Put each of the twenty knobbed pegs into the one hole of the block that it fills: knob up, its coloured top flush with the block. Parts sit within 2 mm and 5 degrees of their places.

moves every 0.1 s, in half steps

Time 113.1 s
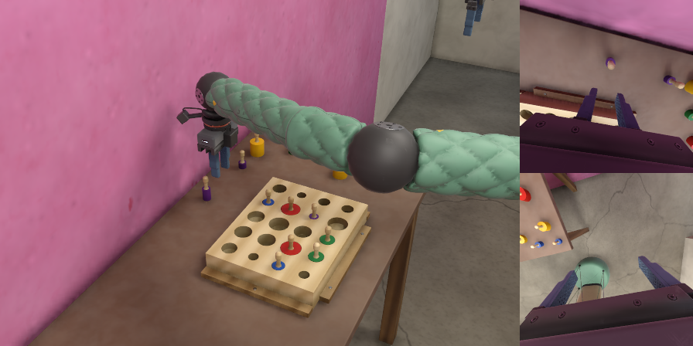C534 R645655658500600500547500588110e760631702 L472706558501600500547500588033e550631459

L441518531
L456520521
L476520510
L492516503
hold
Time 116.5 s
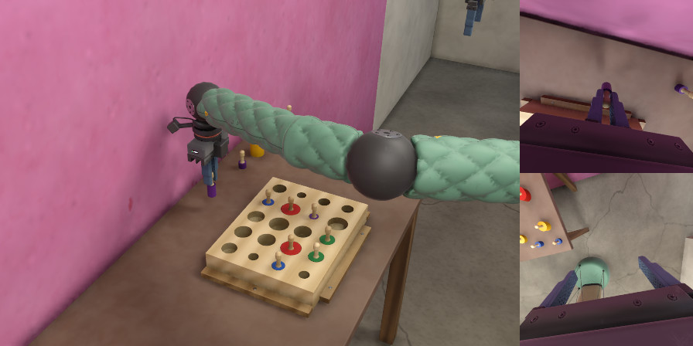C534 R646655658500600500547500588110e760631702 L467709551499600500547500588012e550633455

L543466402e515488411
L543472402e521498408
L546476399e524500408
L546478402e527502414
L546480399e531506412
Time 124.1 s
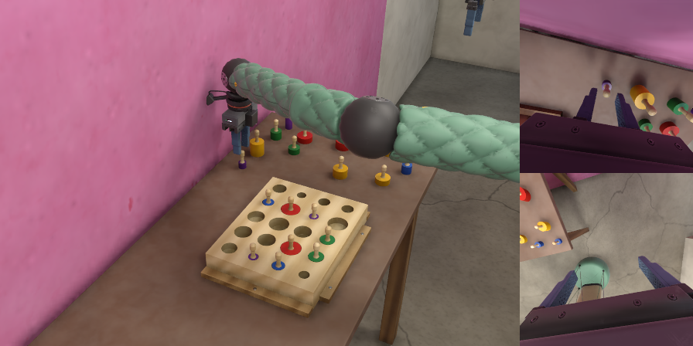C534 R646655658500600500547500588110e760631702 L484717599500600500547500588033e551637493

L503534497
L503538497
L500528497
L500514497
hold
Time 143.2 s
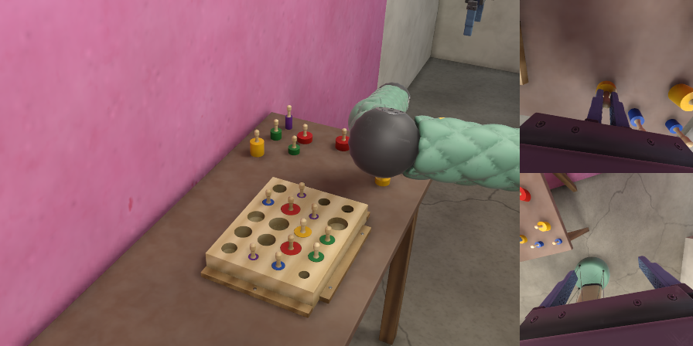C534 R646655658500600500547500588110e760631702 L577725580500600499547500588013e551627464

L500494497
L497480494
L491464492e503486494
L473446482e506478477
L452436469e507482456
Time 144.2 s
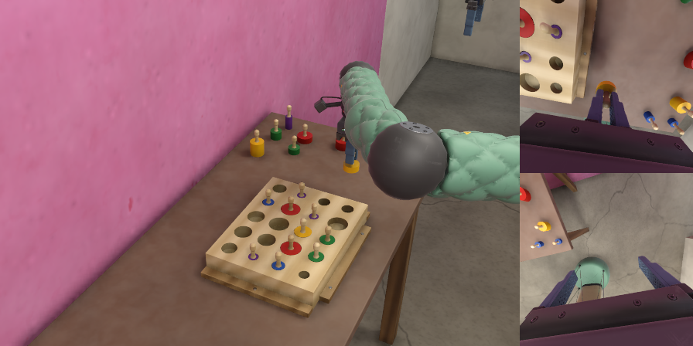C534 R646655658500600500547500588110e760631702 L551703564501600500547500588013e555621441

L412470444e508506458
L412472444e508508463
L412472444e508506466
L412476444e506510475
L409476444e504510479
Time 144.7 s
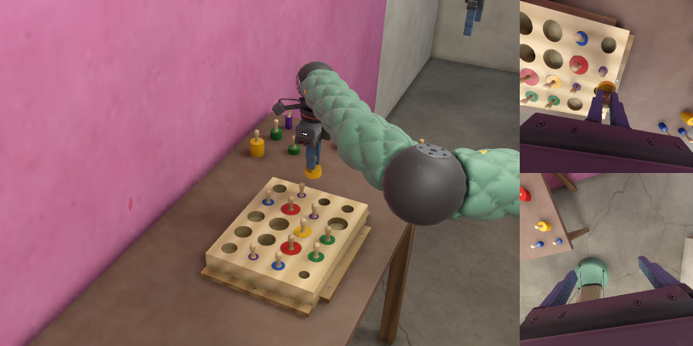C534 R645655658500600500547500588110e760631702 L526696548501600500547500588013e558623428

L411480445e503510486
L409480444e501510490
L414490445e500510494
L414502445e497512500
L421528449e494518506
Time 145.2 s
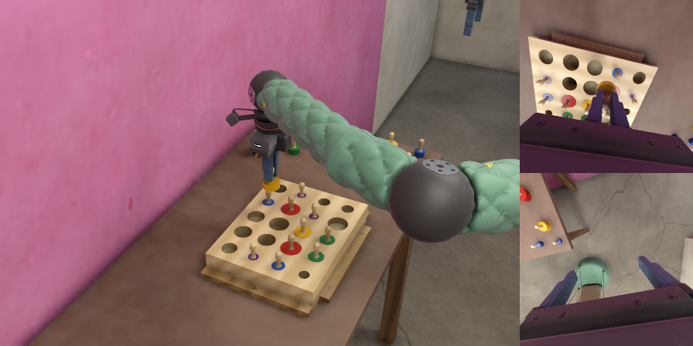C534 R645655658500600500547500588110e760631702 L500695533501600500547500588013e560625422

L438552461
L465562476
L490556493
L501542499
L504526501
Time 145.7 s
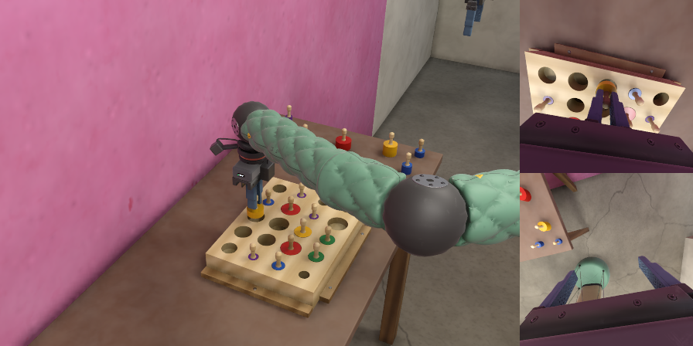C534 R645655658500600500547500588110e760631702 L493710529500600500547500588013e559632422

L504508501
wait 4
L504494501
hold
hold
hold
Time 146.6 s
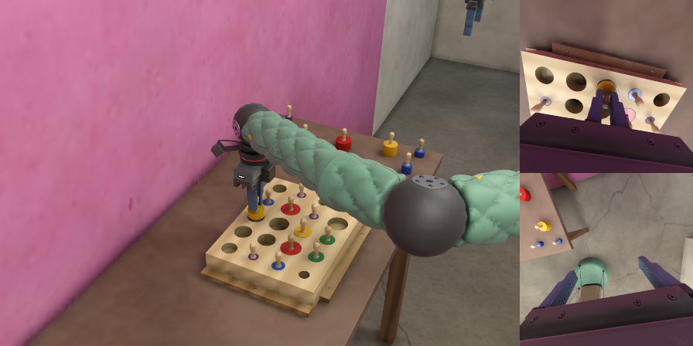C534 R645655658500600500547500588110e760631702 L494711529500600500547500588013e559632422

L501502501
L501510501e493502518
L503518500e493502518
L503520500
L503514500
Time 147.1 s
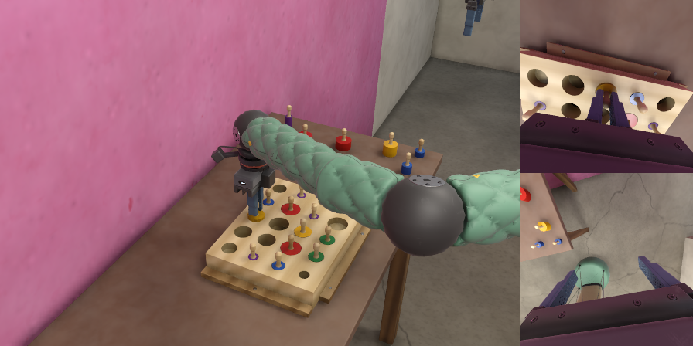C534 R645655658500600500547500588110e760631702 L494715529500600500547500588013e558633423

L503508500
hold
hold
L501496499501500501521
hold
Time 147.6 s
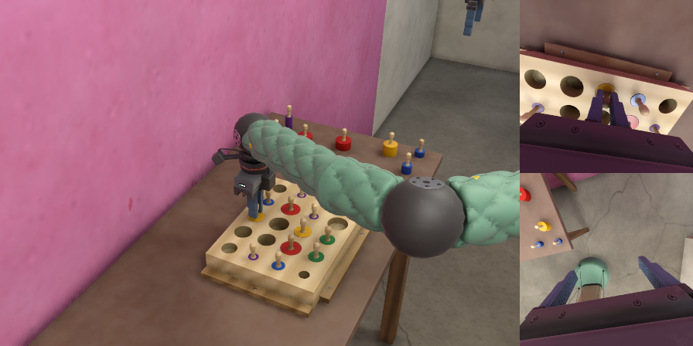C534 R645655658500600500547500588110e760631702 L494716529500600500547500588014e558633422

L503498500500500500500
hold
L503492500
L503476500
L501456501
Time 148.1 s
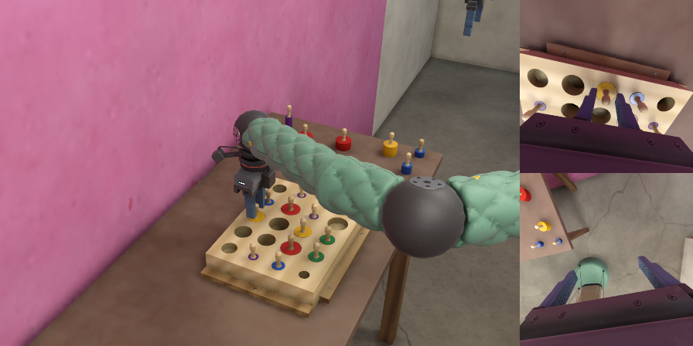C534 R645655658500600500547500588110e760631702 L494713529500600500547500588034e558633422

L501434510
L503422523e493470533
L503436554
L503462585
L502486598
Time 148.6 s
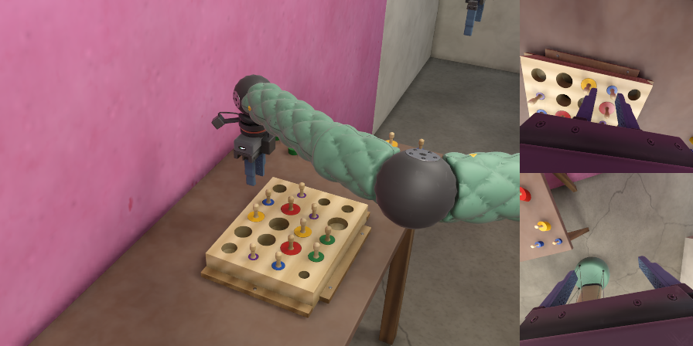C534 R646655658500600500547500588110e760631702 L494699544500600500547500588034e556627431

L502494600e474494606
L502500598e479496603
L503500599e481504608
L503504599e483508610
L503506599e488510612
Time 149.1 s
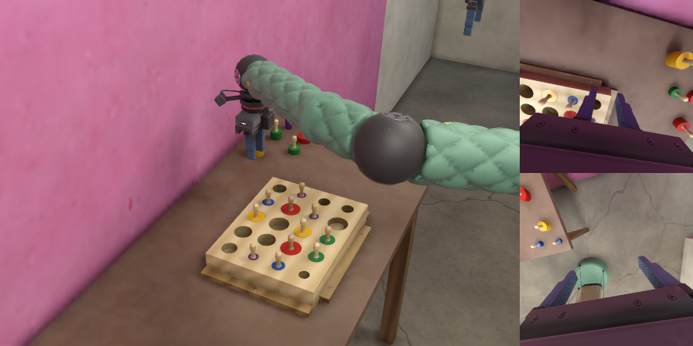C534 R645655658500600500547500588110e760630702 L494700569500600500547500588034e552625457

L500504596e492514610
L500504596e495520613
L502506598e499520617
L503508596e505522617
L503512596e508530623
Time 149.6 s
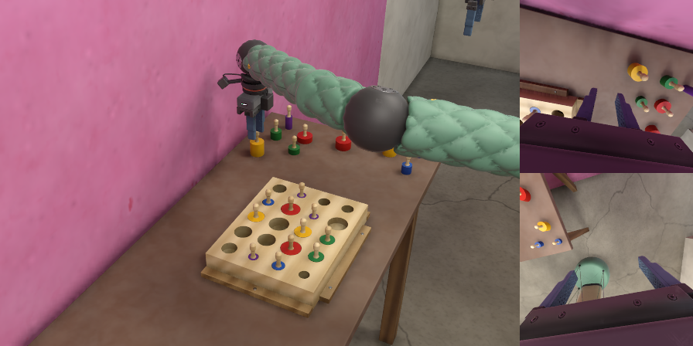C534 R646655658500600500547500588110e760630702 L494703599501600500547500588034e551627484

L502514595e513536620
L500516576e515534605
L502520561
L502518535
L501516518
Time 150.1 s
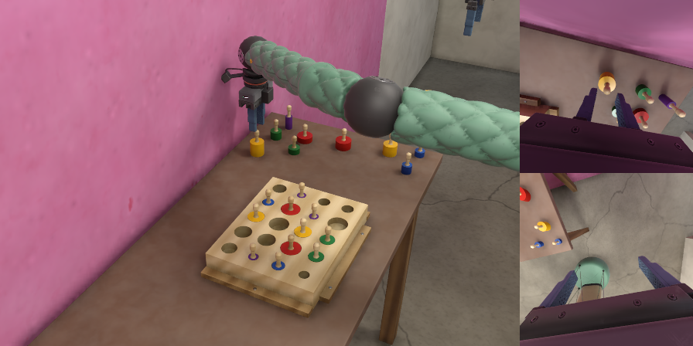C534 R646655658500600500547500588110e760630702 L494709616500600500547500588034e554633505

L499508504
hold
hold
hold
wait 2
L499498493
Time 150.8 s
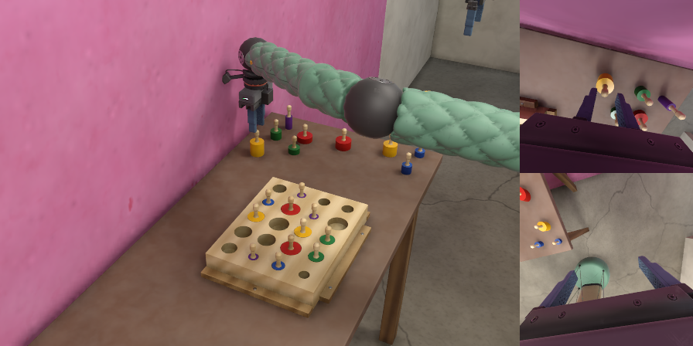C534 R646655658500600500547500588110e760630702 L494710617500600500547500588034e554634506

hold
hold
hold
L503516497
L504536496
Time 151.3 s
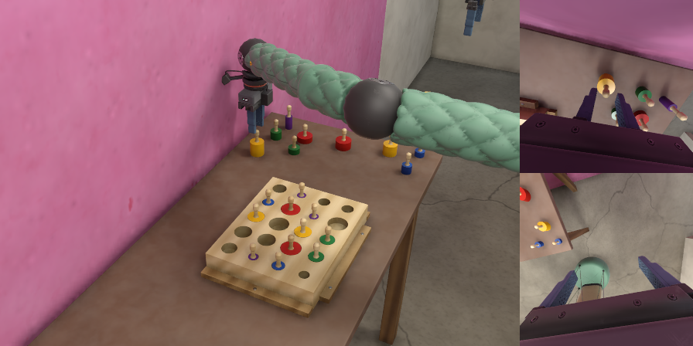C534 R646655658500600500547500588110e760630702 L494712617500600500547500588034e554635506

L501540496
L500530497
L500512497e507516524
L501500496e506510525
Le504516524
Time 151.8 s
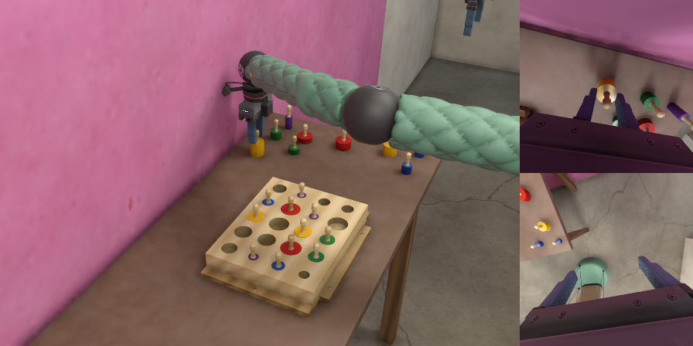C534 R645655658500600500547500588110e760630702 L494719616500600500547500588034e554637506

L503496497500500500466
hold
hold
hold
L500494497
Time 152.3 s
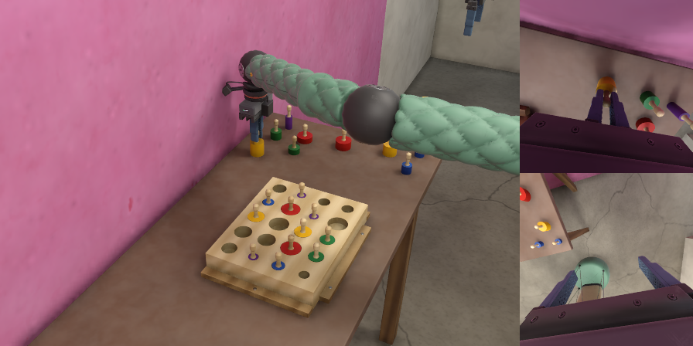C534 R646655658500600500547500588110e760630702 L494719616500600500547500588012e554638506

L500482494
L501464487
L504444470
L504430450e497472466
L505434429e493470451
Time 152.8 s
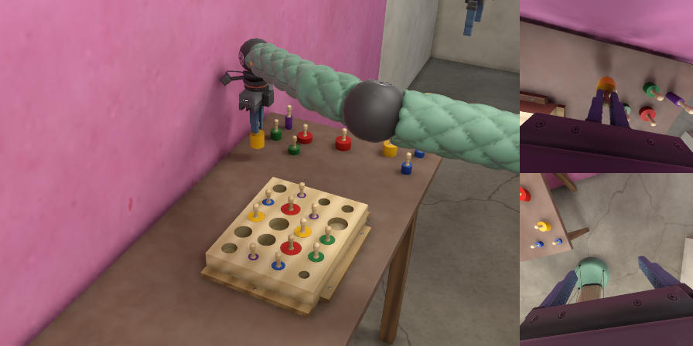C534 R646655658500600500547500588110e760630702 L494706609500600500547500588012e553631498

L504442414e493474434
L504454405
L505460401
L507468400
L505470398e503490418
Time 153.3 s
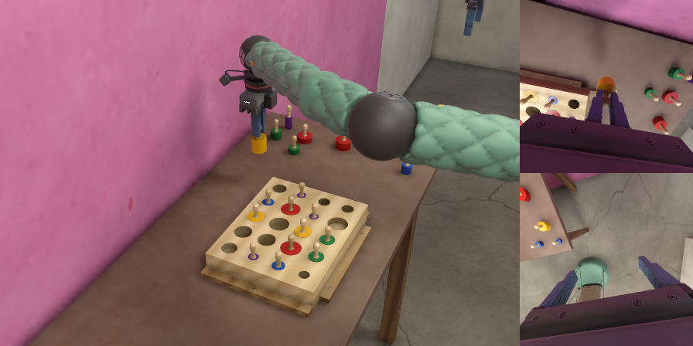C534 R646655658500600500547500588110e760631702 L496695583500600500547500588012e551624471

L507474394e505492415
L508474395e507498419
L507480394e508504421
L507482394e511506421
L507484394e514508421
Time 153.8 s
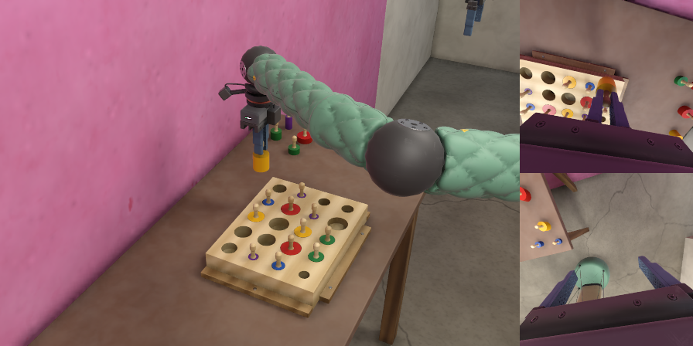C534 R645655658500600500547500588110e760631702 L497690554500600500547500588012e555621443

L505486395e517510424
L507492397e518514428
L508496395e522518424
L508504395e524522425
L507512397e525524429
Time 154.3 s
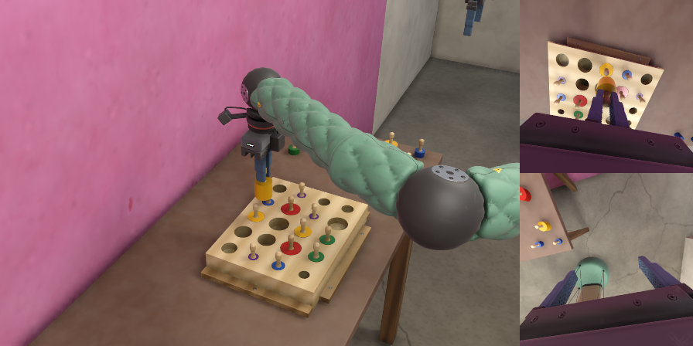C534 R645655658500600500547500588110e760631702 L499690525500600500547500588012e562625417

L507526405
L507540417
L505548443
L506550466
L503538486
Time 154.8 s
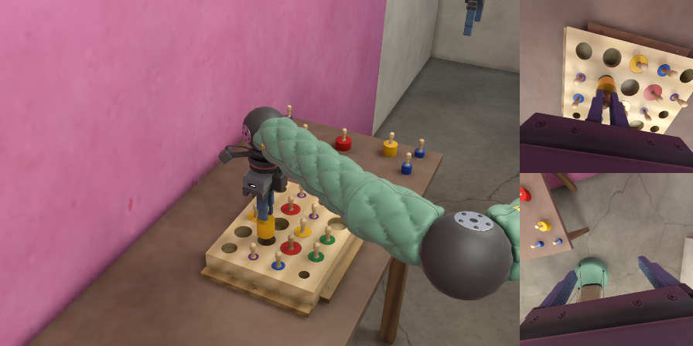C534 R645655658500600500547500588110e760631702 L499702508500600500547500588012e568633402

L503520497
L503508500
L503498500
hold
hold
hold
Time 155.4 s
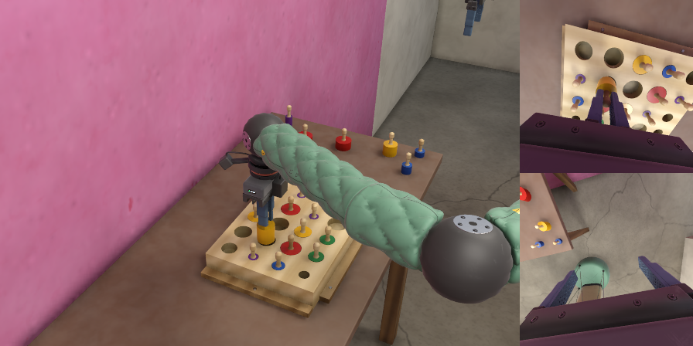C534 R645655658500600500547500588110e760631702 L499705508500600500547500588012e568634402

hold
L504496501
L504494504
L504494504
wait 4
L504498499
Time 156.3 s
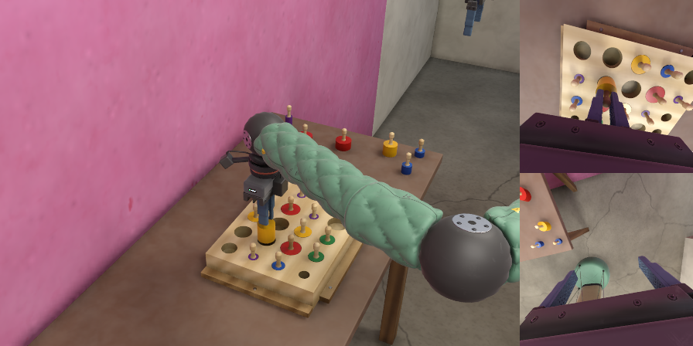C534 R645655658500600500547500588110e760631702 L500705508500600500547500588012e568634402

L504502499e494494511
L501508499
L503514500
L504522499
L503522500
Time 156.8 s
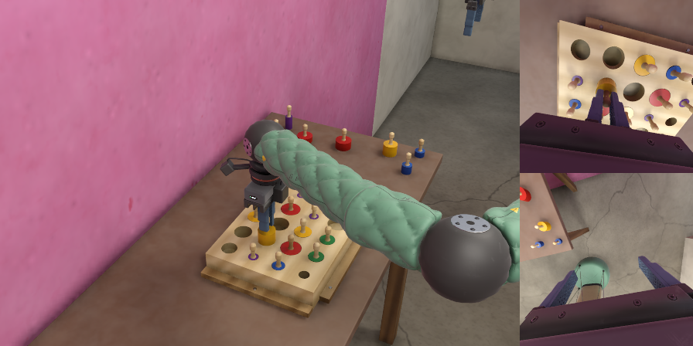C534 R645655658500600500547500588110e760631702 L500709508500600500547500588012e568635402

L503522500
L503522500
L503522500
L503514500
L501508501
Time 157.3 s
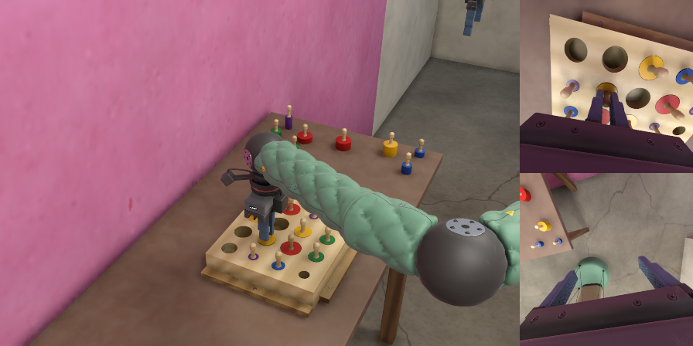C534 R645655658500600500547500588110e760631702 L500716508500600500547500588012e567637403

hold
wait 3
L503496500500500500521
hold
hold
hold
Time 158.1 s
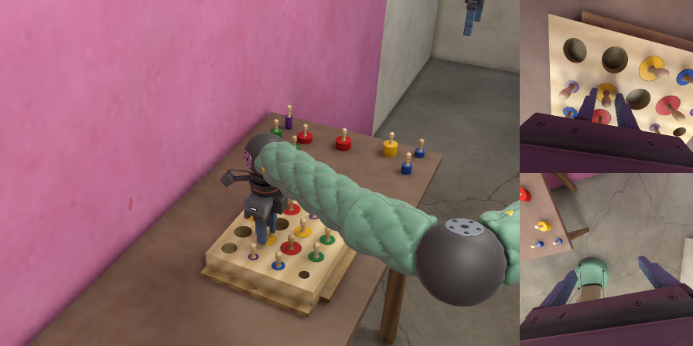C534 R645655658500600500547500588110e760631702 L500716508500600500547500588033e567637403

L503494500
L503478500
L503456503e494482514
L506432511
L509420525
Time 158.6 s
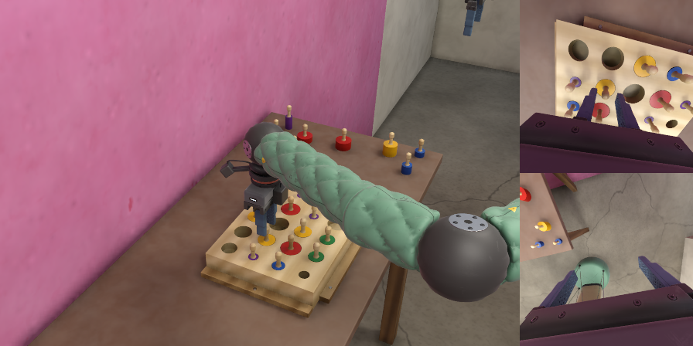C534 R645655658500600500547500588110e760631702 L500708509500600500547500588033e568634403

L513438558
L517468585e466472574
L520488599e462474586
L520496602e464480591
L522504600e465486592
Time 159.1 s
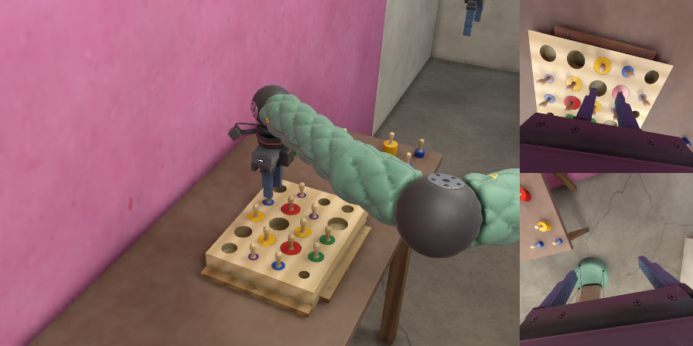C534 R645655658500600500547500588110e760631702 L504700532500600500547500588033e561627419

L522506597e468492592
L522506600e469494596
L522510597e472498599
L522508597e476498598
L522508600e479498603
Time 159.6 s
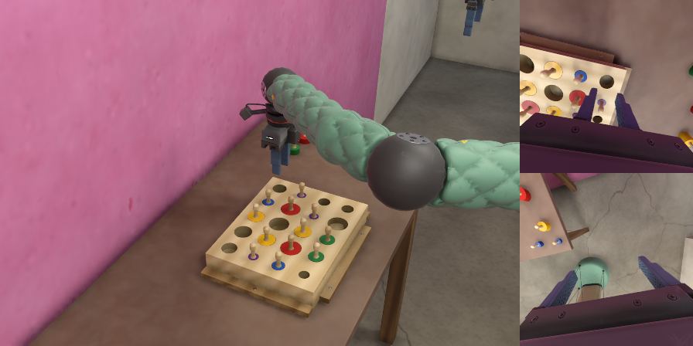C534 R645655658500600500547500588110e760631702 L510703559500600500547500588033e554625442

L520508599
L520508596
L520508596e489508605
L520512599e492510610
L520510596e496512609
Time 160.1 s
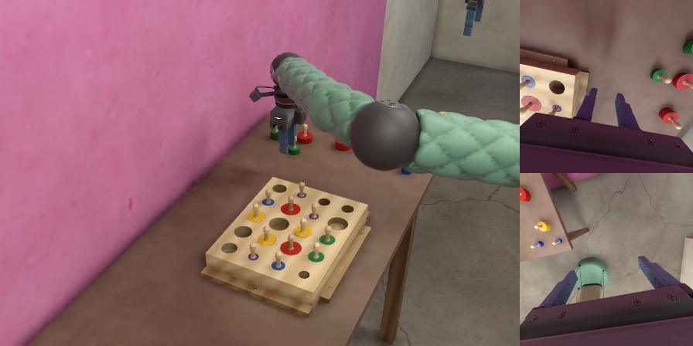C534 R646655658500600500547500588110e760630702 L515707587500600500547500588033e551625468

L520512596
L520514596
L520516593e506528607
L517522579e509526596
L512520559e509526576
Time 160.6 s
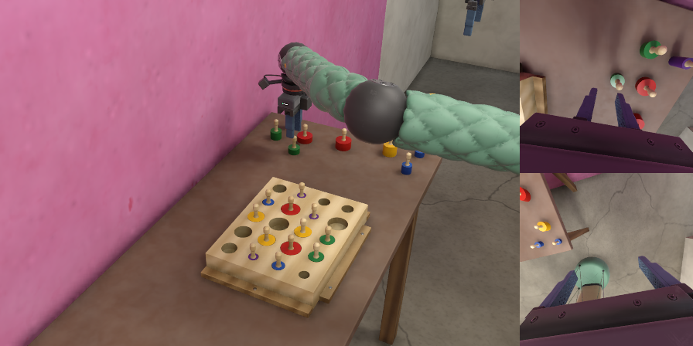C534 R646655659500600500547500588110e760630702 L520712613500600499547500588033e552628493

L507520535e507524555
L504518516e504524535
L501508504
hold
hold
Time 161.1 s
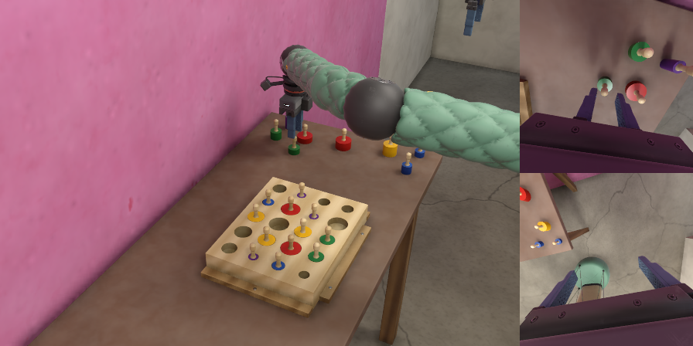C534 R646655658500600500547500588110e760630702 L521716619500600500547500588033e553630499

hold
hold
L500498497
L499498496
L499500493
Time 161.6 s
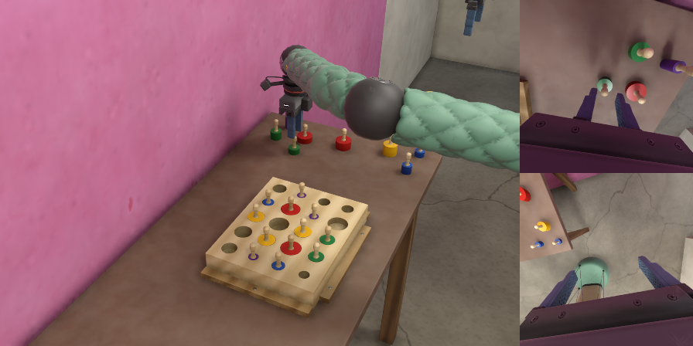C534 R646655658500600500547500588110e760631702 L521716618500600500547500588033e553630499

hold
hold
hold
L499516496
L499536496
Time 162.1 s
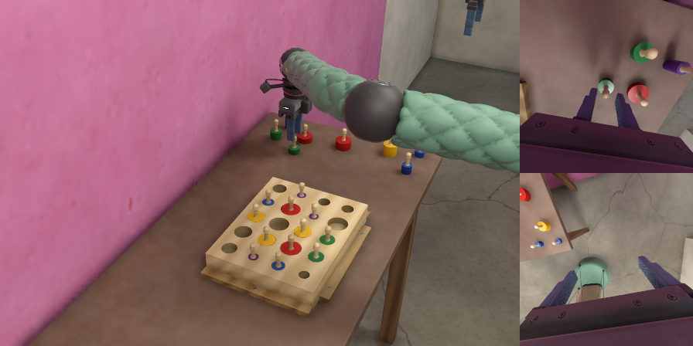C534 R646655658500600500547500588110e760630702 L520719618500600500547500588033e553631498

L499538496
L500528497
L500512497
hold
hold
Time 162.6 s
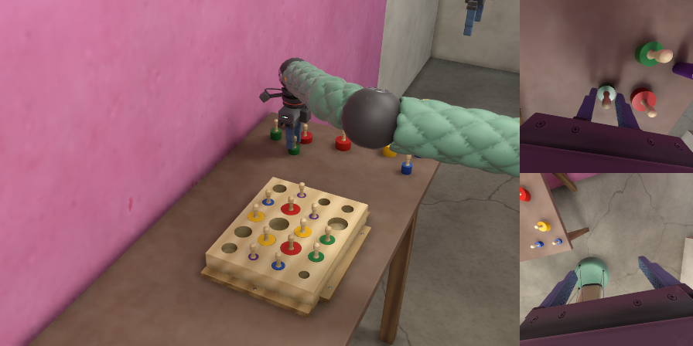C534 R646655658500600500547500588110e760630702 L520725618500600500547500588033e552635499

L503496497500500500466
L501498499
hold
L500498497
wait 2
L501490496
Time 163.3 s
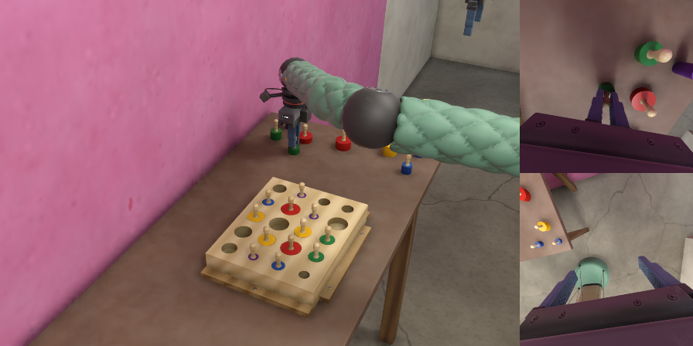C534 R646655658500600500547500588110e760631702 L520724618500600500547500588012e552635499

L499474493e503496514
L494454480e501484499
L489434460e498478476
L481432439e496482456
L474438421e496480442
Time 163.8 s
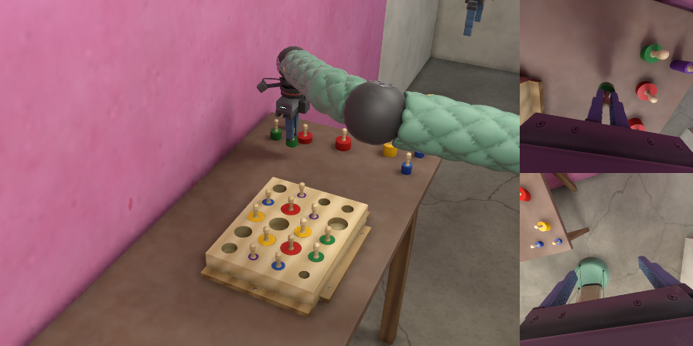C534 R646655658500600500547500588110e760630702 L518712610500600500547500588012e552628490

L469450410
L467460405
L467468403e497498432
L467472403e501496431
L466474398e501502431
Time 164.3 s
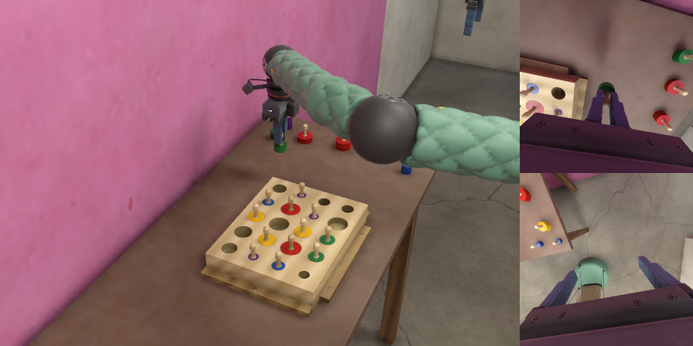C534 R646655658500600500547500588110e760631702 L508702585500600500547500588012e551624466

L467480400e503508435
L464482400e505506435
L467486400e507510436
L466484398e508510438
L466486398e510512439
